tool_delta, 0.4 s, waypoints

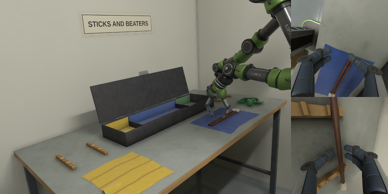R 500 468 1852, -40 81 43, -56 -59 59, 25, tips 0 -21 145, 12 20 147, -12 20 146. L 339 393 1129, 0 100 0, -85 0 52, 40, tips 0 29 145, 12 -28 146, -12 -28 147. Base. Camera 1295, -2 24 97, 100 8 0

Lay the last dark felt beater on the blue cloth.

R500500500500500500487t500508500i500493500m500493500 L500500500500500500499t500500500i500500500m500500500 B500500500
